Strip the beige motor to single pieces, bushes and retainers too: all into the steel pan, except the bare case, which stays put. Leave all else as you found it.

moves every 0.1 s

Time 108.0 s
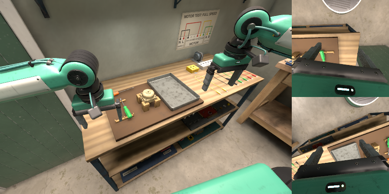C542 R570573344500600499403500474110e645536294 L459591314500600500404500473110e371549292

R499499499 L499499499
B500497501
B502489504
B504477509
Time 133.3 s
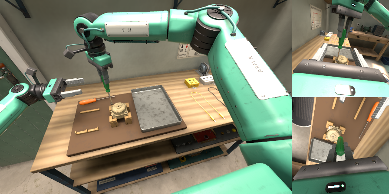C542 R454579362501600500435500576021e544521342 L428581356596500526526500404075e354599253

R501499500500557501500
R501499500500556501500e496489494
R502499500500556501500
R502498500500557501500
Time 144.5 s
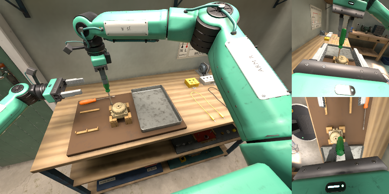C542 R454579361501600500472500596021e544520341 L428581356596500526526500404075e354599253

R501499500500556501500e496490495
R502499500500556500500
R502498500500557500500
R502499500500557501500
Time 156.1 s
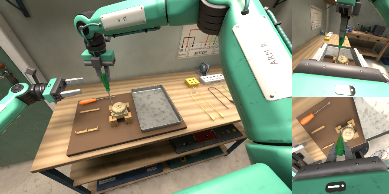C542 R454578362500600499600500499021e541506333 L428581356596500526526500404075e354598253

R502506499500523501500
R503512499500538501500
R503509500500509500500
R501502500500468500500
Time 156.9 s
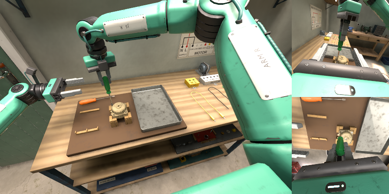C542 R454582362501600500580500560021e542511337 L428581356596500526526500404075e354598253

R501499498500443500500e501515508
R501499498500444500500
R501499498500444500500
R501499498500444500500
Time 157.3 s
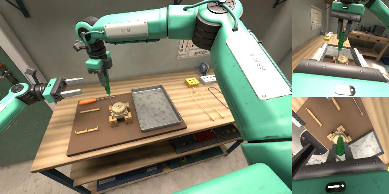C542 R454582362501600500510499600021e544517340 L428581356596500526526500404075e354599253

R501499498499443500500e500514506
R501498498499443500500
R501499498500444500500
R502499498500444500500
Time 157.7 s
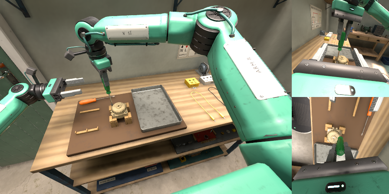C542 R454582362501600501433500574021e544522342 L428581356596500526526500404075e354599253

R502499498499443500500e501513505
R502499498499443500500
R502499498500444500500
R502499498500444500500e499512504
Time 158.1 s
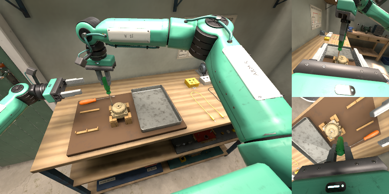C542 R454582361500600501400500500021e545527344 L428581356596500526526500404075e354599253

R502499499499443500500
R501499499499443500500
R501499499500443500500e499510503
R501497499500451500500
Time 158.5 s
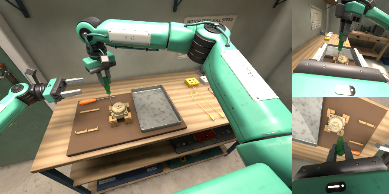C542 R454582362500600501433501426021e546531345 L428581356596500526526500404075e354599253

R501492498500491500500
R501487498499534501500
R501489498499555501500e498488496
R501495499500558500500e497487495
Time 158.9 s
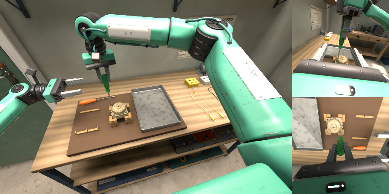C542 R454579361500600500407500464021e546528344 L428581356596500526526500404075e354599253

R501498499500558500500e496489496
R501499500500559501500
R501499500500559501500
R501499500500559501500
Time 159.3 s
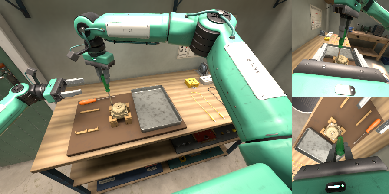C542 R454579361501600500412500548021e545524343 L428581356596500526526500404075e354599253

R501499499500559500500e496490495
R501498500500559500500
R501499500500559501500e496488494
R501499500500559501500
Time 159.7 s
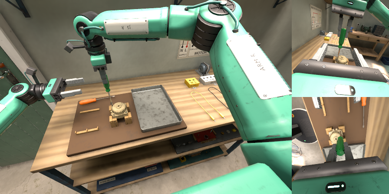C542 R454579362501600500481500598021e544518340 L428581356596500526526500404075e354598253

R502499500500558501500
R502498500500558500500
R502499500499559500500e495487493
R502499500500559501500
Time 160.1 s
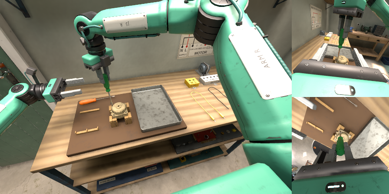C542 R454579362500600499562500578021e543513337 L428581356596500526526500404075e354599253

R502499499500559501500
R502498499500559500500
R502498500500559500500
R502499500500559500500e493485489
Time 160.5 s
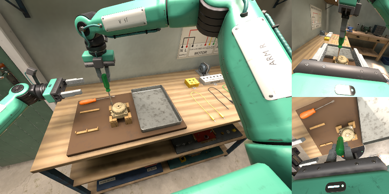C542 R454579362500600499600500503021e542507334 L428581356596500526526500404075e354599253

R503499499500559501500
R503499499500558500500
R503499499500558500500
R502498499500555501500
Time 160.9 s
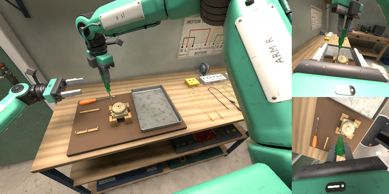C542 R455579362500600500567500426021e539500329 L428581356596500526526500404075e354599253

R502498499500535501500
hold
R502499500500502500500
hold
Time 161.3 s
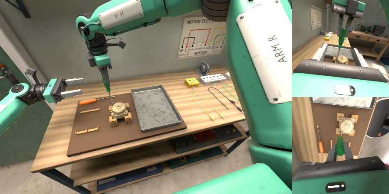C542 R455579362499600500550500413021e538497326 L428581356596500526526500404075e354599253

R501499499
R501500499500502500500
R501505498500518500500e491498495
R500510498500528500500
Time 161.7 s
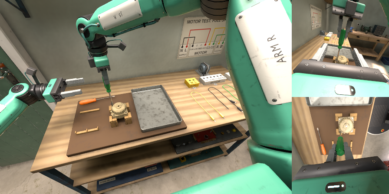C542 R455580362500600500535500406021e537496325 L428581356596500526526500404075e353598253

R500507498500500500500
R501502499500463500500
R502500500500445500500
R501499499500441500500
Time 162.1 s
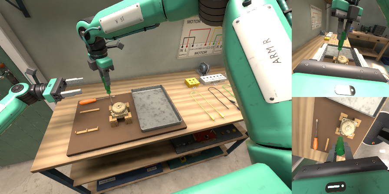C542 R454582362500600500577500436021e538500328 L428581356596500526526500404075e354599253

R500499499500441500500
R500499498500441500500e504519514
R500499498499441500500
R500499498499441500500
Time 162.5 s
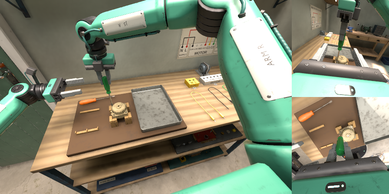C542 R454582362501600500598499518021e541507334 L428581356596500526526500404075e354599253

R500499498499441500500e502518511
R500499498499442500500
R500499498499441500500
R500499498499441501500
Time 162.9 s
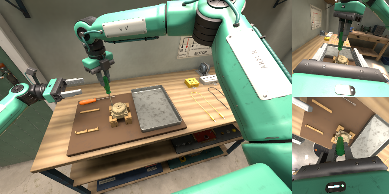C542 R454582362501600501550499587021e542514338 L428581356596500526526500404075e354599253

R501499498499441501500e502516508
R501499497499441500500
R501499497500441500500
R501499497499441500500
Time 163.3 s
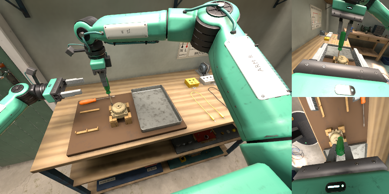C542 R454582361501600501466499594021e544519341 L428581356596500526526500404075e354599253

R501499498499442500500e501514506
R501499498499442500500
R502499498499441500500
R502498498499445500500e501512504
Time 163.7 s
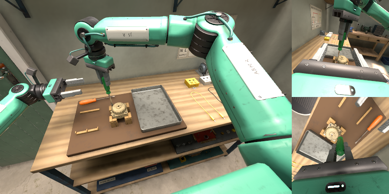C542 R454582361501600502406501535021e545525343 L428581356596500526526500404075e354599253

R501493498499470501500
R501486498499500501500
R500483498499529501500
R501486500500550500500
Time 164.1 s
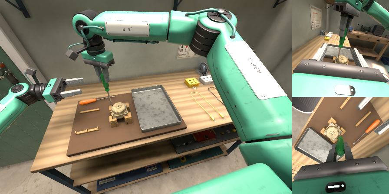C542 R454577361500600500411500546021e545523342 L428581356596500526526500404075e353599253

R504490501500559500500e497484493
R507492502500560501500e501484494
R511495503500560501500e505486495
R515498504500560501500
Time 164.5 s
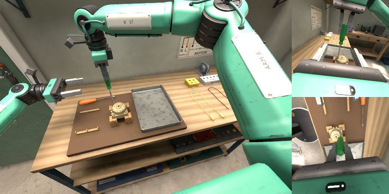C542 R457575362501600500480500598021e546516340 L428581356596500526526500404075e354599253

R518499505500560500500
R520498506499560500500
R520498506500561501500e512486494
R519498506500561501500e510484492
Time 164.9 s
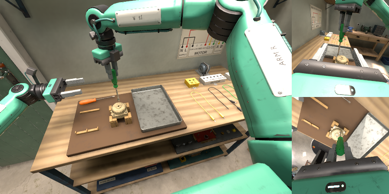C542 R464575365500600500564500577021e552511337 L428581356596500526526500404075e354599253

R517498505500560500500
R514499503500560500500
R509499502500560500500
R506500501500560501500e495485490
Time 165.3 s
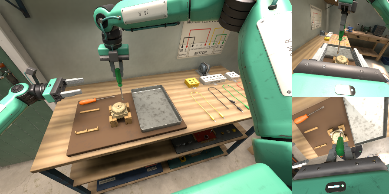C542 R469575367500600499600500499021e555504333 L428581356596500526526500404075e353599253

R504503499500560501500e492484489
R503507499500561500500e489486490
R502509499499561500500e487488490
R502509499500556501500
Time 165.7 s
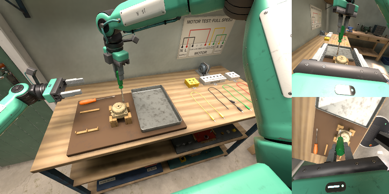C542 R469578367500600500562500421021e551497328 L428581356596500526526500404075e354599253

R502506499500535501500
R502501499500513500500
hold
hold
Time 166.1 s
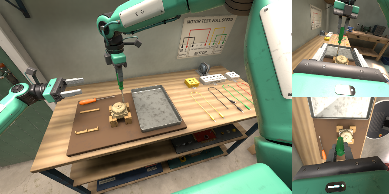C542 R470579367500600500544500410021e549495326 L428581356596500526526500404075e353599253

R501506499500520500500e499507506
R501511499500532500500e496506505
R501509499500503500500
R501502499501464500500
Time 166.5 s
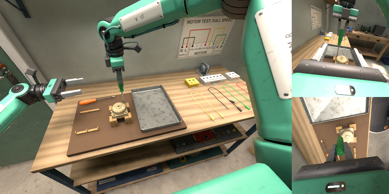C542 R469583367500600500534500406021e549497328 L428581356596499526526500404075e354599253

R501501499501445500500
R501499500500442500500
R500499500500440500500
R500499499500440500500
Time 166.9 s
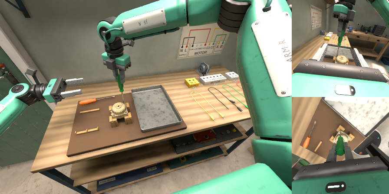C542 R469583367501600500593500464021e553504334 L428581356596500526526500404075e354599253

R500499499500441500500e505519511
R500499499500441501500
R500499499499441501500
R500499498499442501500e503517509
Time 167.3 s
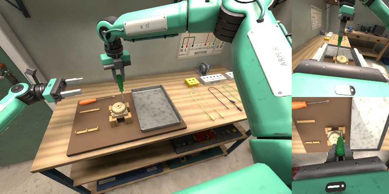C542 R469583367501600500588499548021e556511338 L428581356596500526526500404075e353599253

R500499498500442501500
R500499497500441501500
R500499498499441500500
R500499498499441500500e501515507
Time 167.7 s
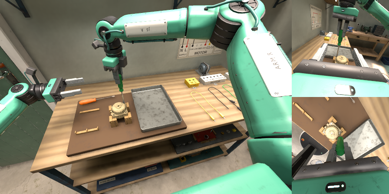C542 R469583367501600500520499598021e557517341 L428581356596500526526500404075e353599253

R501499498499441501500
R501499497499441501500
R501499497499442501500e501514505
R501499497499442500500
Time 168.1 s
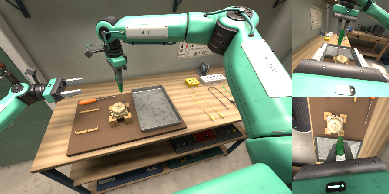C542 R469582366501600501438500579021e558522343 L428581356596500526526500404075e353598253

R501499498499441500500
R501499498499441501500
R502499498499442501500e502511504
R501499498499441501500
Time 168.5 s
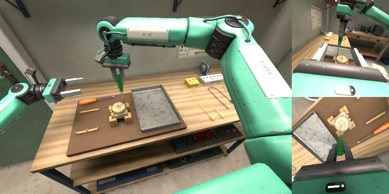C542 R469583366501600501400501504021e559527345 L428581356596500526526500404075e353599253

R501499498499441500500
R501499498499441500500
R501499499499441501500e500511503
R501499499499445501500
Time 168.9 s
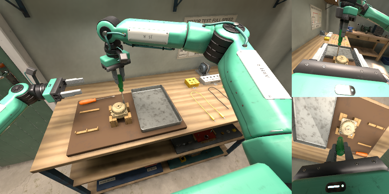C542 R469582366501600501432501426021e559531346 L428581356596500526526500404075e353598253

R501499498499466501500
R500499498499487501500
hold
hold
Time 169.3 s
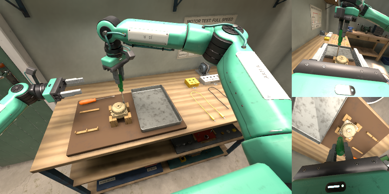C542 R469582366501600501449501414021e559533346 L428581356596500526526500404075e353598253

R501493499499525501500
R501487499499549501500
R501489499500558501500e498486496
R501495499500559501500e499486496
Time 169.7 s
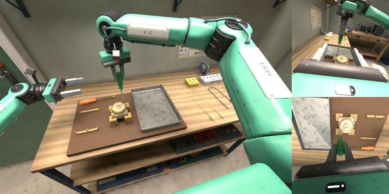C542 R469579366501600500407501464021e559529345 L428581356596500526526500404075e353599253

R500498499500559501500
R501499500500559500500
R501499500500559500500
R501499500500559501500
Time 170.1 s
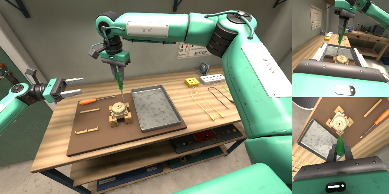C542 R469579366501600500413501549021e559525344 L428581356596500526526500404075e354599253

R501499499500559501500e497489496
R501499499499559501500
R501498500500558501500
R501499500500558500500e496488495
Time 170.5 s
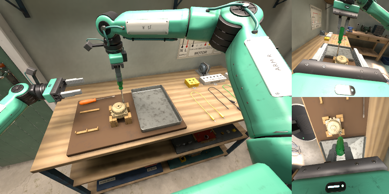C542 R469579367500600500480500598021e558520342 L428581356596500526526500404075e353599253

R501499500500559500500
R501498500500559500500
R502499500500559501500
R502499500500559501500e496487493
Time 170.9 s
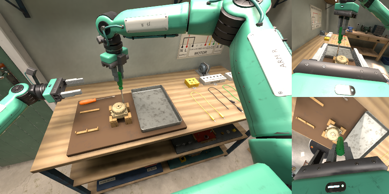C542 R469580367500600500563500578021e557514339 L428581356596500526526500404075e354599253

R503499499500559500500
R502498499500559500500
R502499499500558501500
R502499499500558501500e492484491
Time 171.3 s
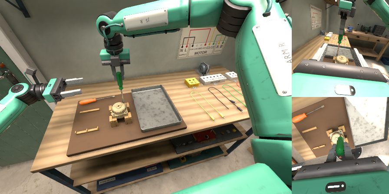C542 R469579367500600500600500503021e556508336 L428581356596500526526500404075e354599253

R503499499500559500500
R502498499500559500500
R502499499500559501500
R502499499500555501500
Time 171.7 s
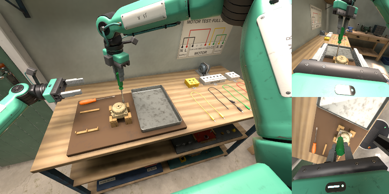C542 R469580367500600501567501425021e553500331 L428581356596499526526500404075e354599253

R502499499499535500500
hold
R502499499500502500500
hold
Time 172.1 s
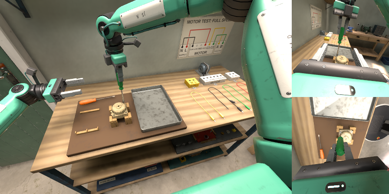C542 R469580367500600500550500413021e551498329 L428581356596500526526500404075e354599253

R502498499
hold
hold
R501505499500521500500e491496495
R502511499500536501500
